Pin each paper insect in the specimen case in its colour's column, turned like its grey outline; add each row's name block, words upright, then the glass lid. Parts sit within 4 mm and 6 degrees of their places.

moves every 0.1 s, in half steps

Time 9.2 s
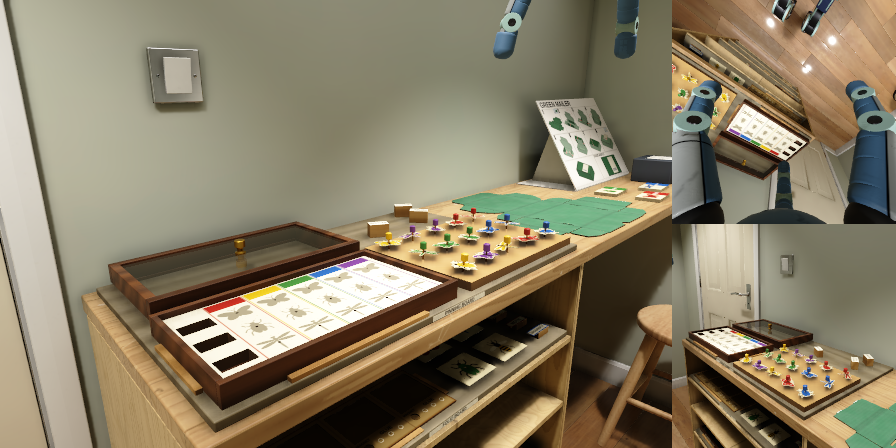C515 R558485355500600500434500425142t500418647i571541647m429541647e631418308

hold
B504499498
B515498494
B529496489
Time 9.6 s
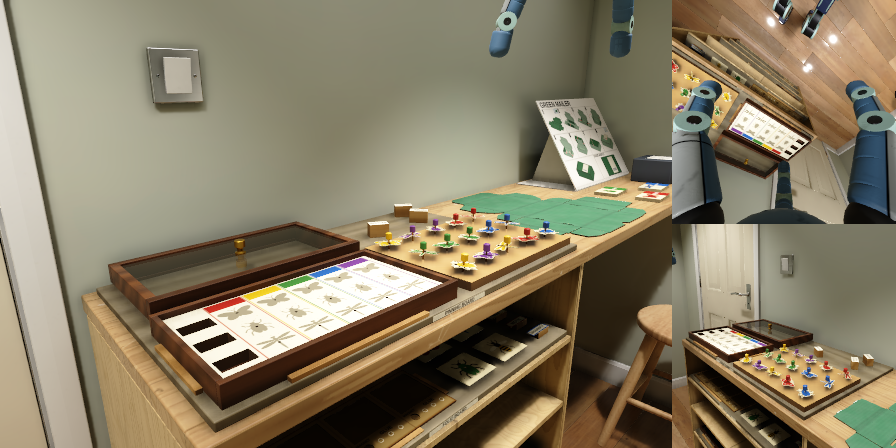C515 R557485359499600501433500426142t500418647i571541647m429541647e630418310

B542494485
B552492481
B557490478
B558490477
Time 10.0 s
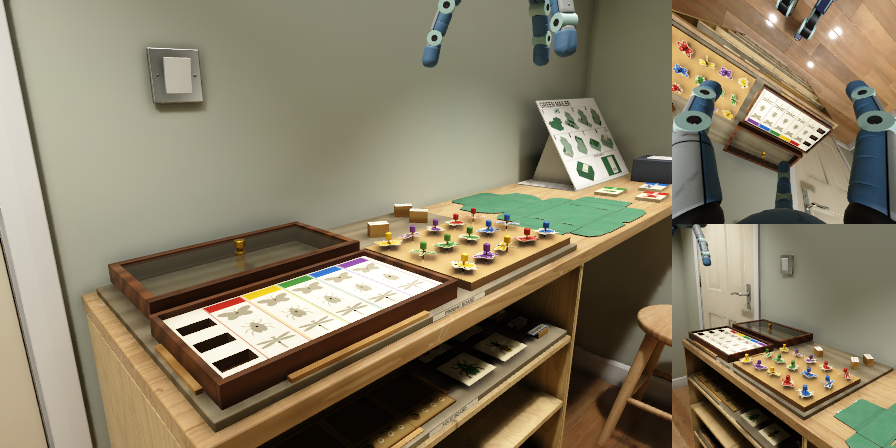C515 R546485379500600500429500429142t500418647i571541647m429541647e616418327

B555491479
B549492481
B540493484
B528495489
